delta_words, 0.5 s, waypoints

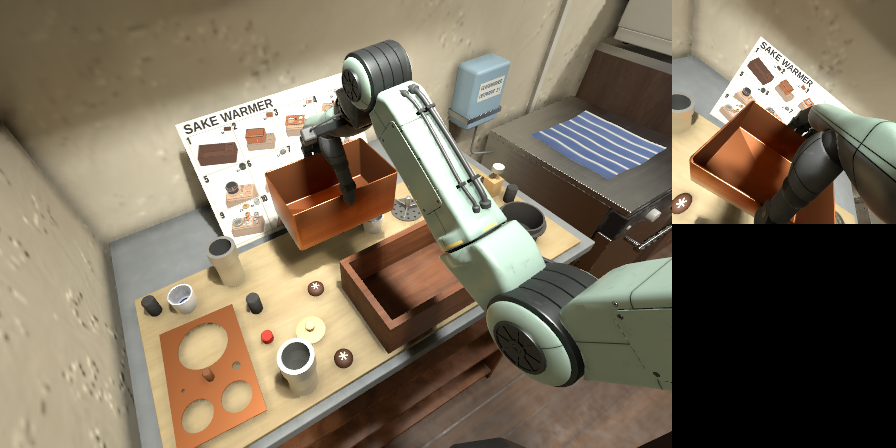R -41 433 546, -1 100 0, -48 0 87, 115, tips 20 -18 144, 27 134 143, 5 134 145, -16 133 142. Base. Camera 651, -5 72 69, 100 7 0

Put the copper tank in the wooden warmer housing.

R right 104 up 13 near 68 cw 1t496531504i500484505m500491502r500493502 B500500500
